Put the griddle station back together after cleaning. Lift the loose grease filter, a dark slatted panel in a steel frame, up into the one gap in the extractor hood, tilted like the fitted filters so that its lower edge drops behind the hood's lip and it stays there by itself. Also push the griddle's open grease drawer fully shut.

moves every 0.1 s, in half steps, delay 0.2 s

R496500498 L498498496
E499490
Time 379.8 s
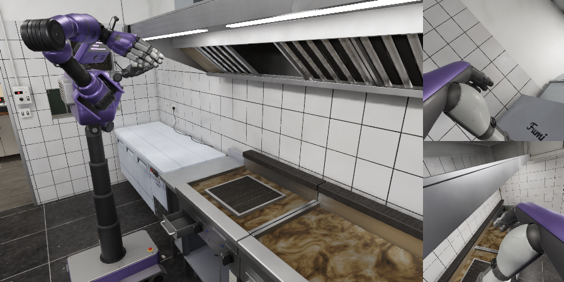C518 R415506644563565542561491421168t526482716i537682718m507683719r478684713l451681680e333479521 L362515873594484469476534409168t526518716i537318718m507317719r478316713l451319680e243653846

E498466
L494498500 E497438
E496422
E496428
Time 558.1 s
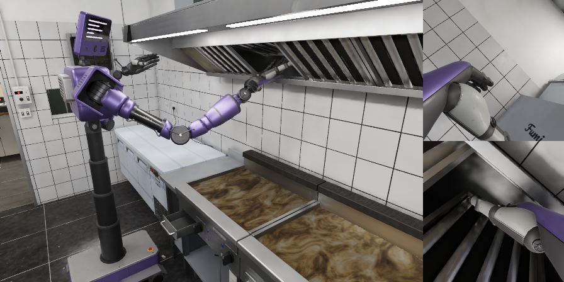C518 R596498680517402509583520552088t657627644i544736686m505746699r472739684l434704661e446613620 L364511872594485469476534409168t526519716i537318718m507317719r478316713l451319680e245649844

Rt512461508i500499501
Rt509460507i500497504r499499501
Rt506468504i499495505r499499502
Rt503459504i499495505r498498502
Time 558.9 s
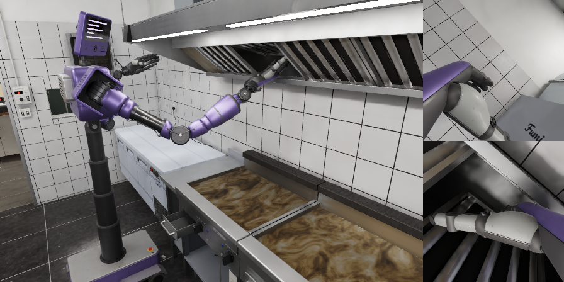C518 R596499680517402509584520551168t678535658i544734688m505745700r470737687l434704661e446613621 L364511872594485469476534409168t526519716i537318718m507317719r478316713l451319680e245649844

Rt497470496r503502499
Rt493464495i500505495r504502499
Rt495464489r502502499
Rt495474493i500505495r499500500
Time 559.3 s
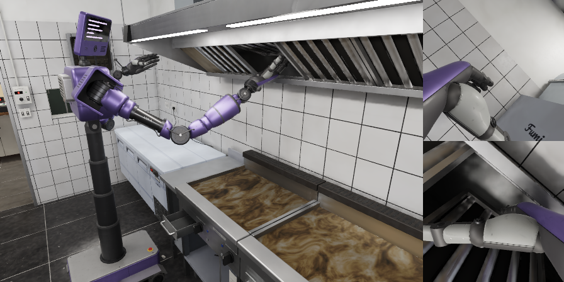C518 R596498680517402509584520551168t676493652i544736686m505745699r473738686l434704661e446613621 L364511872594485469476534409168t526519716i537318718m507317719r478316713l451319680e245649844

Rt495486498i501505495r498499501
Rt492493506i501505495r498499501
Rt489494509i501505495
Rt494495504i501505495r499498501l501500501
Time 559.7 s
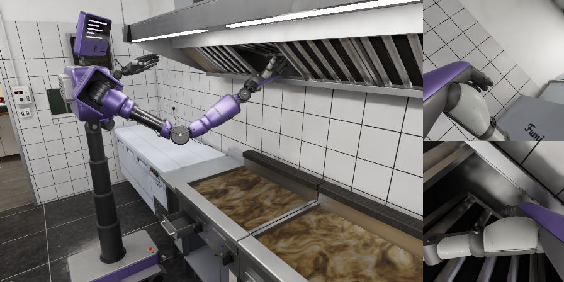C518 R596499680517402509584520551168t670467646i544738685m505745699r473738686l434704662e446613621 L364511872594485469476534409168t526519716i537318718m507317719r478316713l451319680e245649844

Rt487491508i500502498r498498501
Rt485493511l501500500
Rt485493510i500499501r498498501l500500499
Rt486494508r499498502
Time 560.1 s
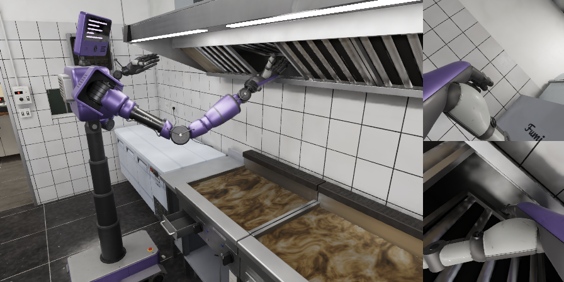C518 R596499680517402509584520551168t657463659i544741682m504745699r471738686l435704662e446613621 L364511872594485469476534409168t526519716i537318718m507317719r478316713l451319680e245649844

Rt486493507r500497502
Rt482495510r502497503l500499502
Rt481496511r503497503l501498502
Rt481497510r503497503l500500501
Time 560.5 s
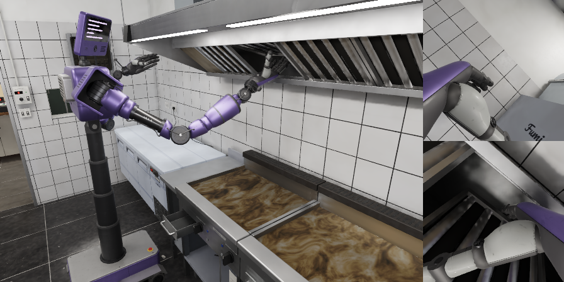C518 R596499680517402509584520551168t637456672i544740683m504745699r471737686l435704661e446613621 L364511872594485469476534409168t526519716i537318718m507317719r478316713l451319680e245649844

Rt478497511r503497503l500501499
Rt479497510
Rt478498509r501497503
Rt482497505r500497503
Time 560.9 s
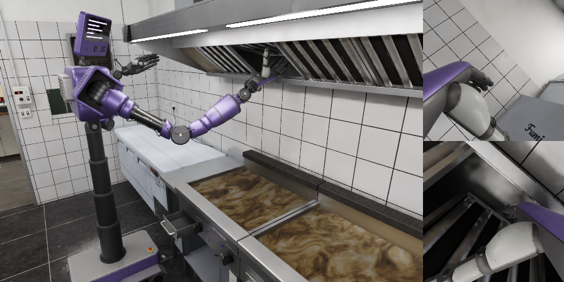C518 R596499681517402509583520551168t610451686i544740683m505745699r473738686l435704662e447613621 L364511872594485469476534409168t526519716i537318718m507317719r478316713l451319680e245649844

Rt495498500r498497502
Rt479498505r498497502
Rt475498506r497499500
Rt474498506
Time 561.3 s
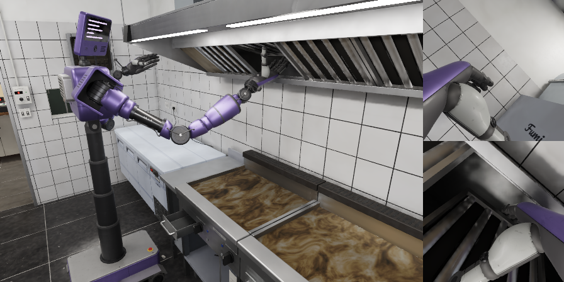C518 R596499680517402509584520551168t589451695i544740683m505745699r472738686l435704662e447613620 L364511872594485469476534409168t526519716i537318718m507317719r478316713l451319680e245649844

Rt473501505r498499500
Rt472500503r500498501
Rt471499501r502498502
Rt477504502r503497503
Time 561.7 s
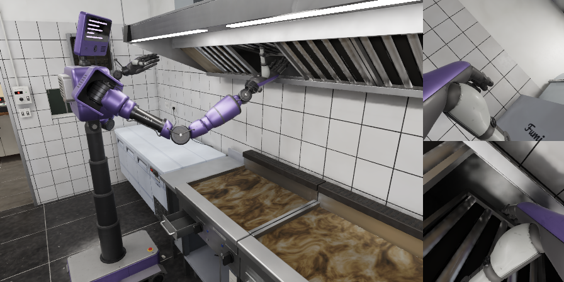C518 R597499680516402508583518552168t561450701i544740683m504745699r470738685l435704662e446613622 L364511872594485470476534409168t526519716i537318718m507317719r478316713l451319680e245649844

Rt499508504r504497503
Rt504510506r504497504
hold
hold
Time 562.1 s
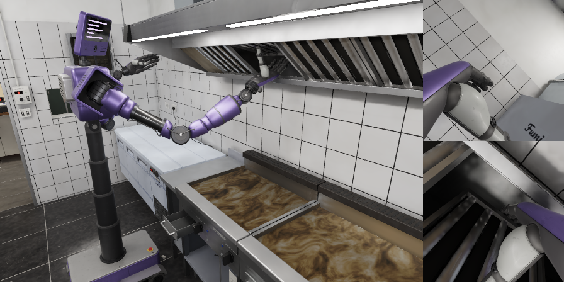C518 R596499680515401508584517552168t541451703i544740683m505746699r473738686l435704662e447612622 L364511872594485469476534409168t526519716i537318718m507317719r478316713l451319680e245649844

hold
R492488495502498500500
R492490497
R492492497502498498500e514472523
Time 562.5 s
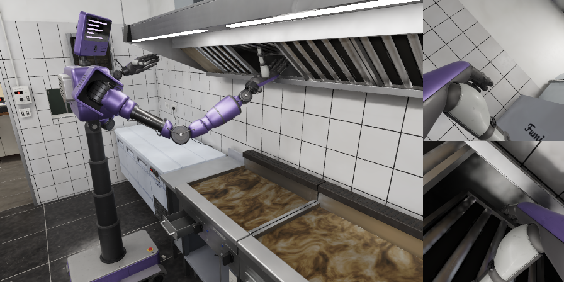C518 R596499680514401507584516551168t545454705i544740683m505746699r474739686l435704662e446613624 L364511872594485469476534409168t526519716i537318718m507317719r478316713l451319680e245649844

R490496495504498496500t517503500r495504495l504502499e515472531
R490496495506498496500t517502499r492504495e515470535
R492494495504500496500t518501498r491504495
R492492495504500496500t505500499i500502498r499498501l501501499
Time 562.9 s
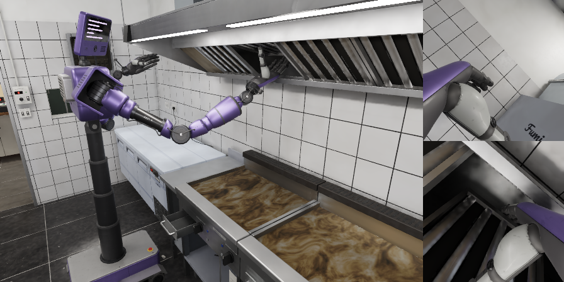C518 R596500680513401506584514552168t559458706i544740683m505746699r470741683l438706660e446613625 L364511872594485469476534409168t526519716i537318718m507317719r478316713l451319680e245649844

Rt499500500i500505495r504496504l500502498
Rt496500501r505496504
Ri500501499r504497503l499502498
Rt487492497i500497503r505495504l500501499
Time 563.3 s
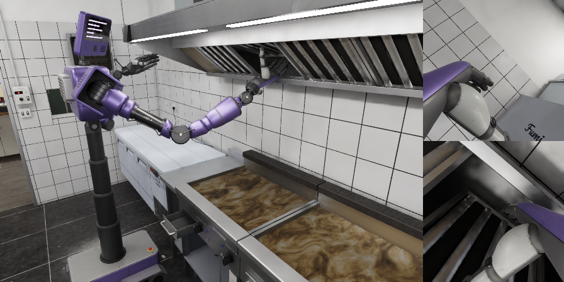C518 R596501680513401506585514551168t562458705i544744679m505746699r470740684l439708659e446613625 L364511872594485469476534409168t526519716i537318718m507317719r478316713l451319680e245649844

Rt477492497i500496504r505493506
Rt478494498i500496504r505492507
R491488491t479499500i500496504r503491507
Rr501491507
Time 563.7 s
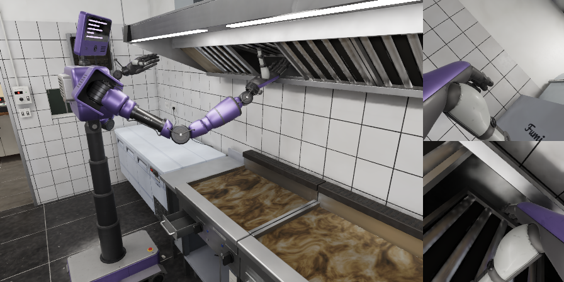C518 R596501680513401506585514551168t540451703i544740682m505745699r473738686l438709658e446613625 L364511872594485469476534409168t526519716i537318718m507317719r478316713l451319680e245649844

Ri499500500r499491506
Ri500505495m499493505r498493505
Rm498491506r497494505
Ri501505495m499490507r497495504
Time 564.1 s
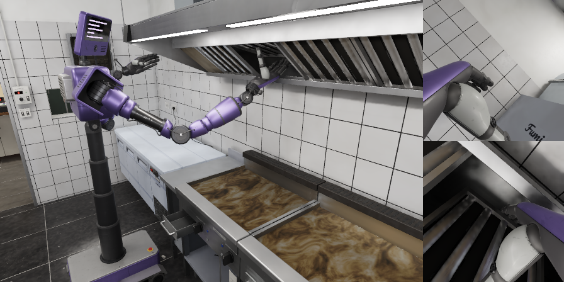C518 R597501680513401506585514551168t529459708i544739684m505744700r473736687l438709658e446613625 L364511872594485469476534409168t526519716i537318718m507317719r478316713l451319680e245649844

Ri500499501r497496504
Ri500497503r499497503
Ri500496504r500498503
Ri500499501r502498502
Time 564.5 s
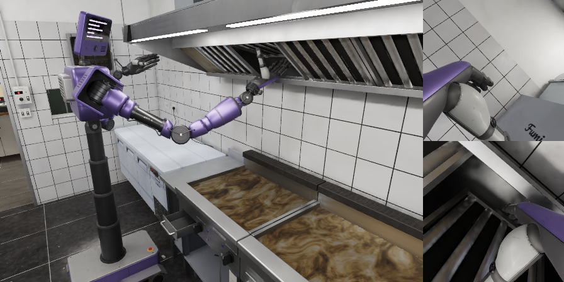C518 R597501680513401506585514551168t529458707i544743680m503743701r470737687l438709658e446613625 L364511872594485469476534409168t526519716i537318718m507317719r478316713l451319680e245649844

Ri499496503m506504496r504495504l501497503
Rm509506494r505498501
Ri499497503m511505494r504499500l501497503
Rm504502497l501497502
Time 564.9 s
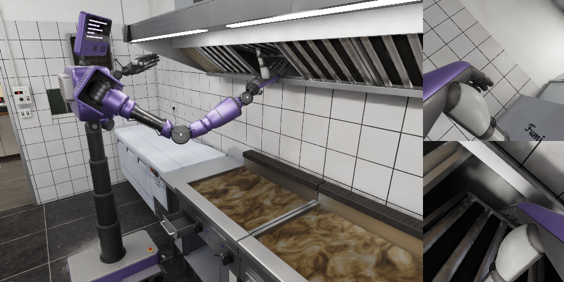C518 R597501680513401506585514551168t528457706i544738684m509746697r472738686l439706661e446613625 L364511872594485469476534409168t526519716i537318718m507317719r478316713l451319680e245649844

Rm497498502r501497501l501498502
Rm494498503r498494504
Rm495498503r496490508
Rr495490509
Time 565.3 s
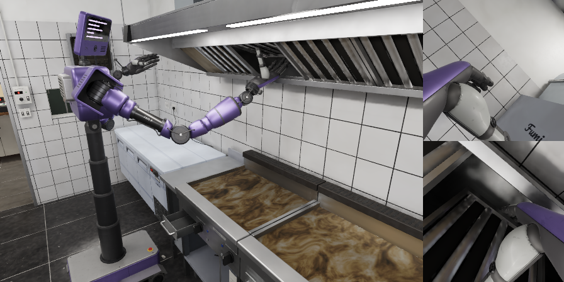C518 R596501680513401506584514552168t528457706i544740682m511748696r474739684l440704663e446613625 L364511872594485469476534409168t526519716i537318718m507317719r478316713l451319680e245649844

R489488493504498494500r495491508
Rr496491508l500500499
Rt500495497r497490509
Rr499488509l500500499
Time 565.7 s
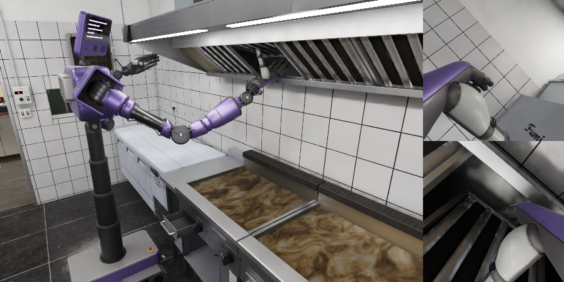C518 R596501680513401506585514551168t528456706i542739683m508746698r471738686l440704663e446613625 L364511872594485469476534409168t526519716i537318718m507317719r478316713l451319680e245649844

Rr500489508
Rr502492506l501499501
R489484491r503492506l501499502
Rr504492506
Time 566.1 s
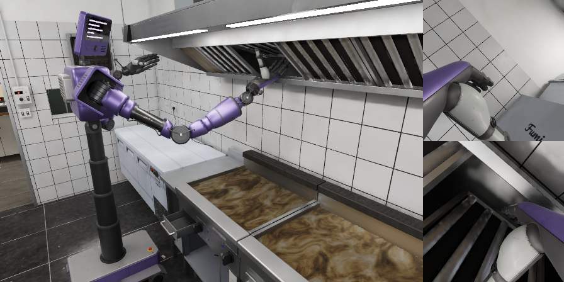C518 R597501680513401506585514551168t528452703i542738684m508746698r470736687l440703663e446613625 L364511872594485469476534409168t526519716i537318718m507317719r478316713l451319680e245649844

R489484491504498498500r505493505l500501500
R489484491502498500500r504492506
Rr503492506l499501499
R491484489502498498500r501490507l499503497
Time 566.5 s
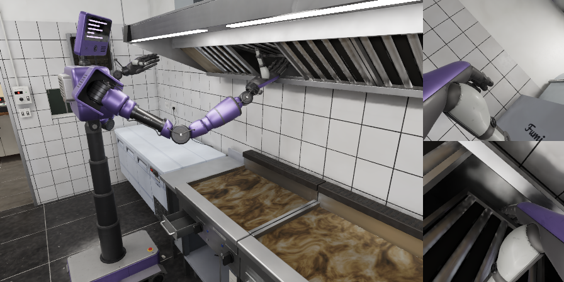C518 R596501681514401506584515551168t528452703i544738684m508746698r473737687l441703663e446613625 L364511872594485469476534409168t526519716i537318718m507317719r478316713l451319680e245649844

R493484491502498498500r499489508
R493482491502498498500r498488509
R491482491502498500500t500503502r497488509
R489482493500498500500t504506504r498489509
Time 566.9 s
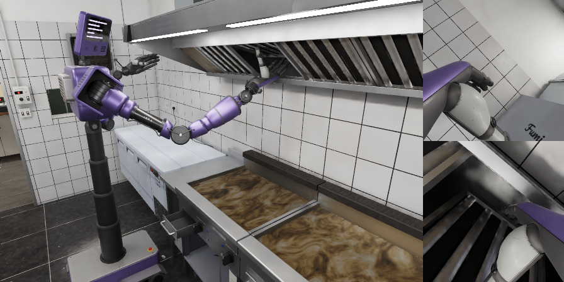C518 R597501681516402508584518551168t528451703i544738685m508746698r473736687l440704663e446613623 L364511872594485469476534409168t526519716i537318718m507317719r478316713l451319680e245649844

R489480493500498502500t505509505r498490508
R492478495500498504500t504507503r499491508
R492478497498496506500t502502500r501491507
hold
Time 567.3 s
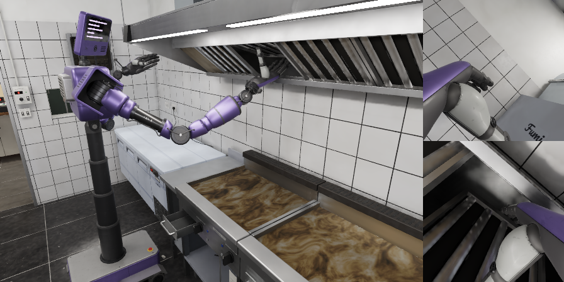C518 R597500680516402508585518550168t531455705i543738685m508746698r471736688l440704663e446613623 L364511872594485469476534409168t526519716i537318718m507317719r478316713l451319680e245649844

R492482497498494506500
hold
hold
hold
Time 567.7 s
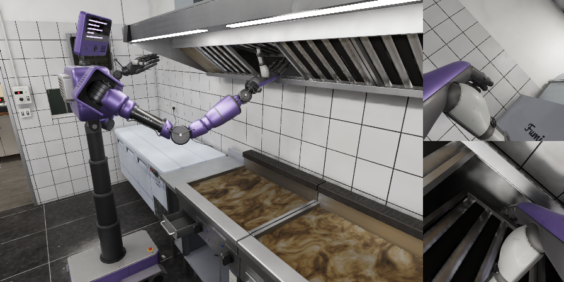C518 R597500680517402509584519550168t531454704i544737685m508746698r472735688l440704663e446613622 L364511872594485469476534409168t526519716i537318718m507317719r478316713l451319680e245649844

R490482499498496506500
hold
R488482497498496506500
R488482497496496506500
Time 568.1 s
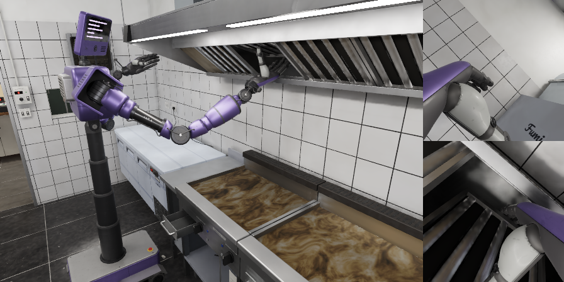C518 R597500680518402509584520550168t532453704i544737686m508746698r472735689l440704663e446613621 L364511872594485469476534409168t526519716i537318718m507317719r478316713l451319680e245649844

R488482497497496508500
R488482497497496508500
R486482499497496508500
R486482499497494508500t504502502r500501499
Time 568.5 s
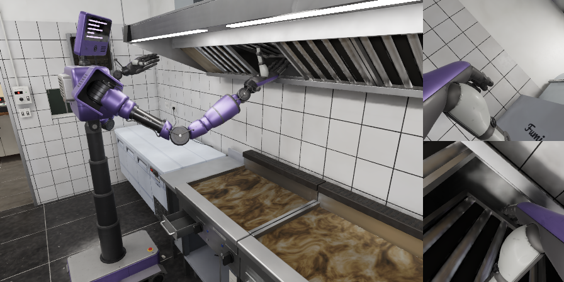C518 R597500679520403510584523550168t532453704i543737686m508746698r472735689l440704663e446613619 L364511872594485469476534409168t526519716i537318718m507317719r478316713l451319680e245649844

R488482497497494510500t505505504r500501498
R488482495497496510500t505508505r499502497
Rt505505502
R492484501496496506500t496497497r499496503
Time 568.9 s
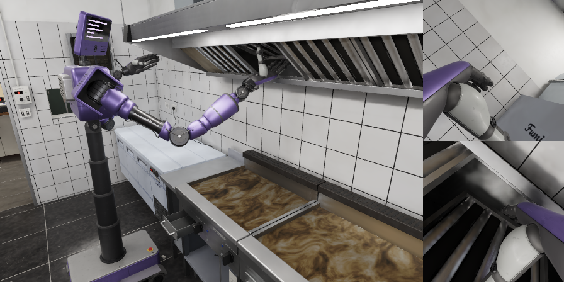C518 R596499679524404512583527550168t534456706i543737685m508746698r473738685l440704663e446614615 L364511872594485469476534409168t526519716i537318718m507317719r478316713l451319680e245649844

R492484501t497495496m499499501r499493506
R490484499496498504500
R490486499496498504500t488502501r501496505
Rt490507504r501495505
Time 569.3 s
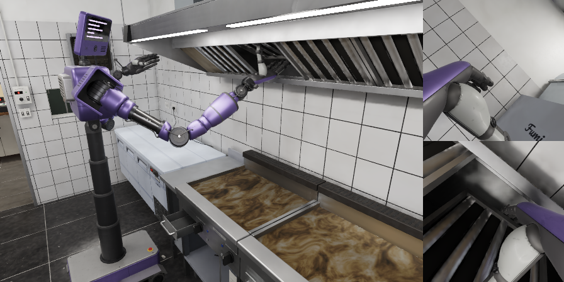C518 R596499679526404513582529550168t533453703i544737685m507746698r472737686l440704663e446613612 L364511872594485470476534409168t526519716i537318718m507317719r478316713l451319680e245649844

Rt492508504r501495505
Rt502506504r502492506
Rt504505503i499498502r502490507
Rr502491507
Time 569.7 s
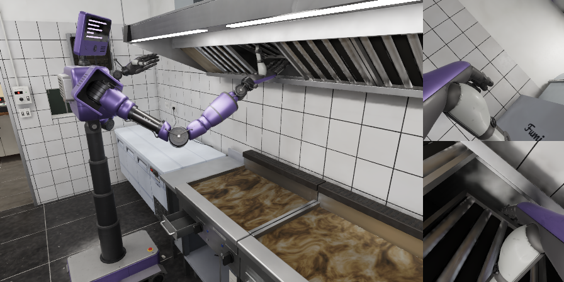C518 R595498679526404513581529550168t525455704i543737685m507746699r472738686l440704663e446613611 L364511872594485470476534409168t526519716i537318718m507317719r478316713l451319680e245649844

hold
R492488497497500508500r500499500
R492490497495500508500
R492492497495498508500
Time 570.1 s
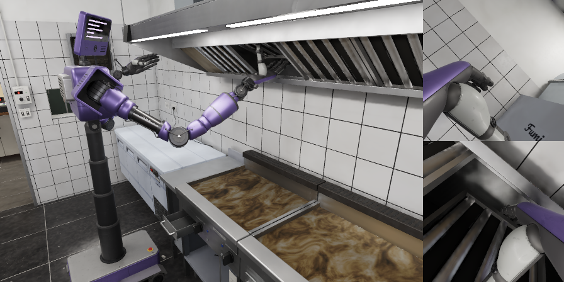C518 R596499679527405513581530550168t530456706i543736686m507746699r472736688l440704663e446613610 L364511872594485469476534409168t526519716i537318718m507317719r478316713l451319680e245649844

R492492497495498510500
R492492497493500511500r500496503
R490490499493500513500t501503501r500495505
R488488501493498513500
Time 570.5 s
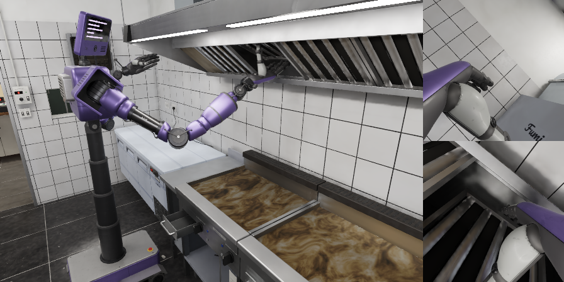C518 R595500678529405514581532550168t528456706i542737686m507746699r472737686l440704663e445613607 L364511872594485469476534409168t526519716i537318718m507317719r478316713l451319680e245649844

R490478501493498513500
R490478499493498513500r501498501
R490480499491498513500i500498501
R486494499489498515500i500499501m501500499
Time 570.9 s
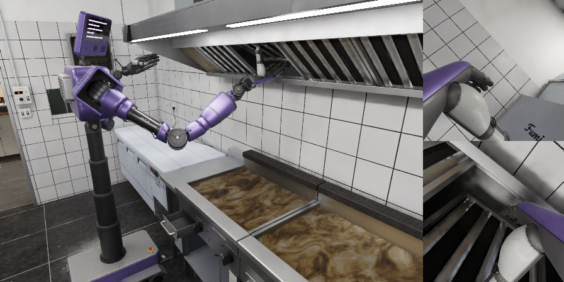C518 R595501677532406515580535549168t528458706i542735687m507746699r472734690l440704663e445613603 L364511872594485469476534409168t526519716i537318718m507317719r478316713l451319680e245649844

R484494499491498515500r500501499
R486490501491498515500r500501499
R488482505491496515500
R488482505491498515500r499501500
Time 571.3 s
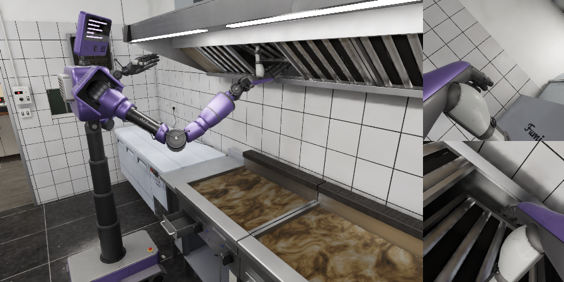C518 R593503675535408517579539548168t528459706i542734688m508746698r473735688l440704663e443614598 L364511871594485469476534409168t526519716i537318718m507317719r478316713l451319680e245649844

R488482503491498515500
R488482505491498513500
hold
hold
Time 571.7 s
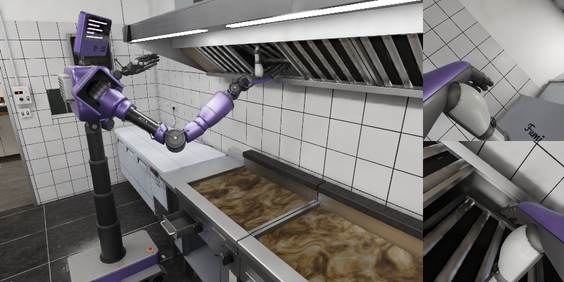C518 R593503674537409518578541548168t528459707i542734688m508746698r472736688l440704663e443613594 L364511872594485469476534409168t526519716i537318718m507317719r478316713l451319680e245649844

hold
R493480509
hold
hold
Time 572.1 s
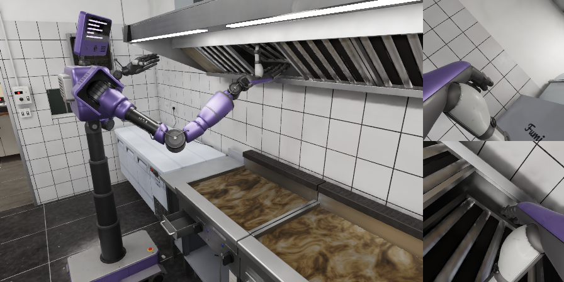C518 R593503675537409518578541548168t529459707i542734688m508746698r472736688l440704663e443613594 L364511872594485469476534409168t526519716i537318718m507317719r478316713l451319680e245649844

Rm499500501
R495480510m499499503
R495480512493498509500m499498503
R497478512495498508500m499497503
R499480512497498508500m499497501
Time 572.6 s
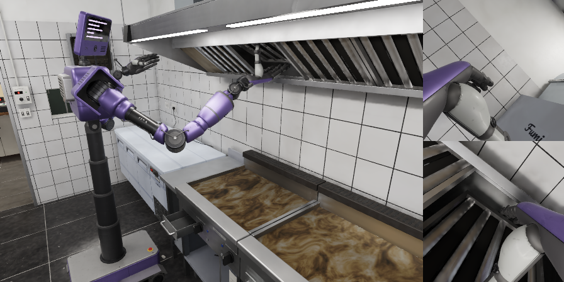C518 R593503675537409518578541548168t529459707i542734688m507746699r472736688l440704663e443612594 L364511872594485469476534409168t526519716i537318718m507317719r478316713l451319680e245649844

R499480512496498506500m500500498
R499480514496498504500m501503496
R499482512496498504500
R499484510496500504500m502500499
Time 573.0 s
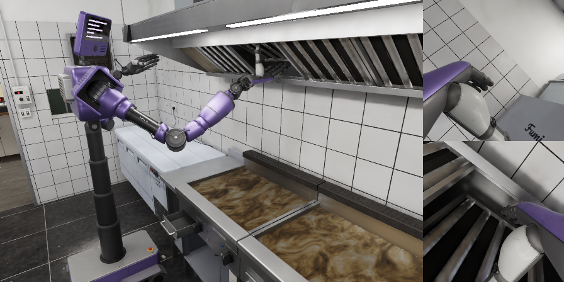C518 R594502676535408518578539548168t529459707i542734688m507746698r472736688l440704663e444612597 L364511872594485470476534409168t526519716i537318718m507317719r478316713l451319680e245649844

R499484510498500504500m501496503
R499484510498498504500m500495505
R499486508498500504500m498495506r500498501
R500480504500500502500m498495506r501499500
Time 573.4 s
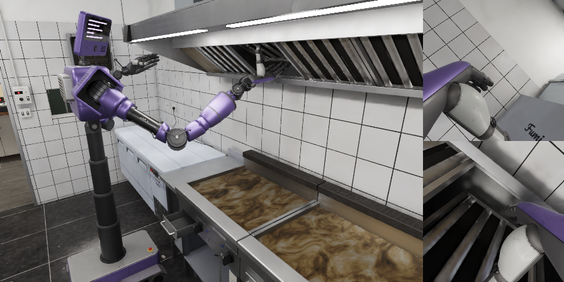C518 R595501677532407516579535549168t529459706i542734688m508749694r472736688l440704663e445612602 L364511872594485470476534409168t526519716i537318718m507317719r478316713l451319680e245649844

R500482504m498492507
R500484504500500502500m499489508
R498490504500500502500m500490507
R496490502
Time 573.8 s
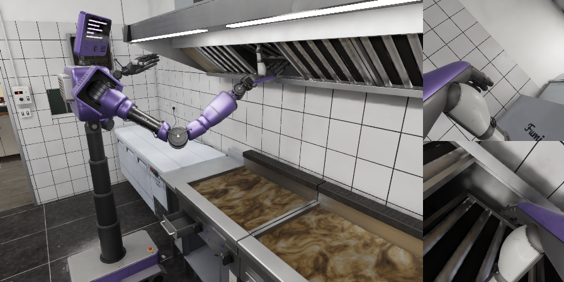C518 R596499678530406515580533550168t529457706i542734688m506748698r473735688l440704663e446612606 L364511872594485470476534409168t526519716i537318718m507317719r478316713l451319680e245649844

hold
R494488500498500504500
R494488500498500506500
R494488500496500506500
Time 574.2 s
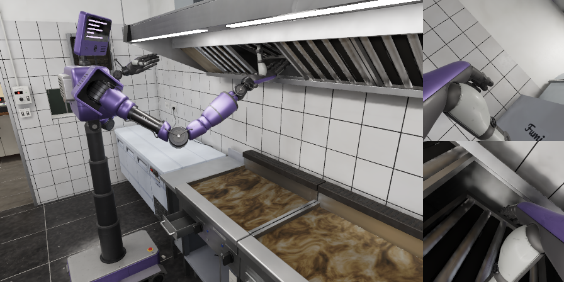C518 R596499678529405514580532550168t530456705i542734688m506746699r473735688l440704663e446612608 L364511872594485469476534409168t526519716i537318718m507317719r478316713l451319680e245649844

hold
hold
hold
hold
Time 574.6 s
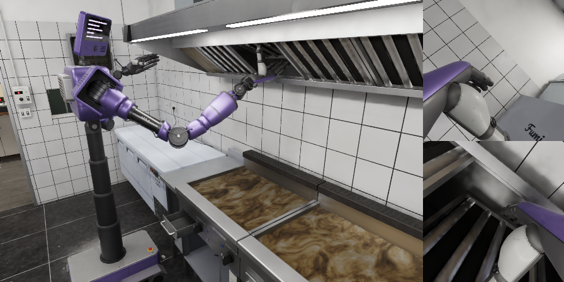C518 R596499679530406514580533550168t530456705i542734688m506746699r473735688l440704663e446612607 L364511872594485469476534409168t526519716i537318718m507317719r478316713l451319680e245649844

R492486501
R492486501496500506500
R492486499
hold
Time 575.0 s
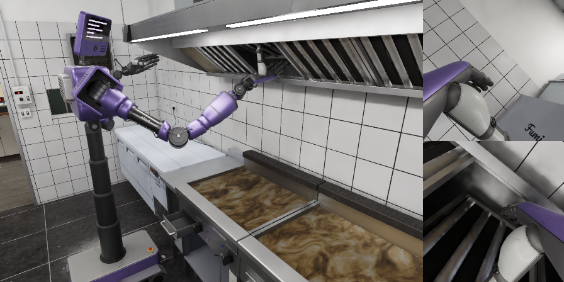C518 R596499679530406515580533550168t530456705i542734688m506746699r473735688l440704663e446612607 L364511872594485469476534409168t526519716i537318718m507317719r478316713l451319680e245649844

hold
hold
R492486501
R490482501500500502500
R488476499
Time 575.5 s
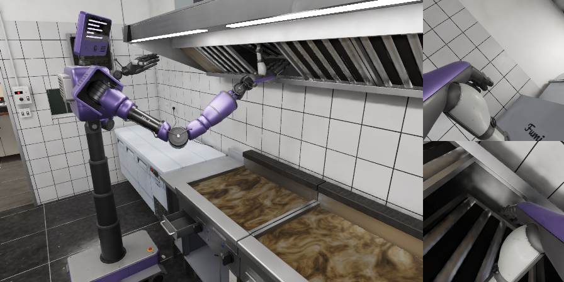C518 R596499678530406515580534550168t530456705i542734688m506746699r473735688l440704663e446612605 L364511872594485469476534409168t526519716i537318718m507317719r478316713l451319680e245649844

R486474499500502500500
R486474497
R486478503498502504500m503500499r499500500
Rm504502497
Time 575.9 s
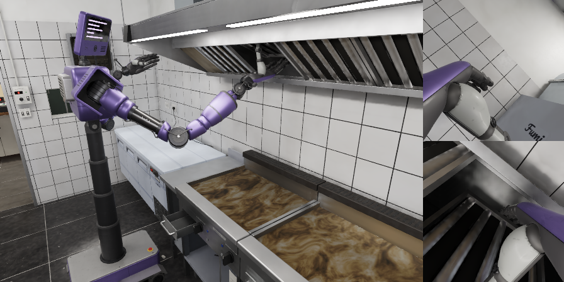C518 R595497678528405513581530550168t531456705i542734688m506746699r473735688l440704663e445613609 L364511872594485469476534409168t526519716i537318718m507317719r478316713l451319680e245649844

Rm505503496
R492484503496500506500m503500499
Rm501496503r500499501
R494486502m497493506r500498503
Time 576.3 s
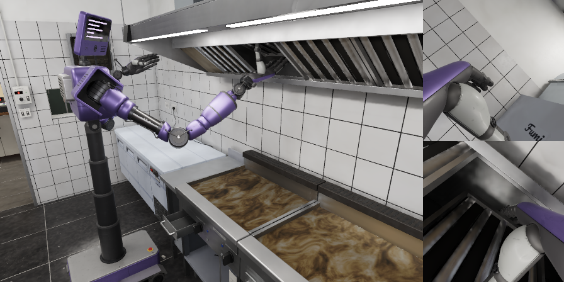C518 R594496677527404511582529550168t530457706i542734688m510749694r472736687l440704663e445614611 L364511872594485469476534409168t526519716i537318718m507317719r478316713l451319680e245649844

R494486500495500508500
R492486501m496497503r500499501
R490486499493500511500m496496504r501500499
R488484499491498513500m496494506r501503496
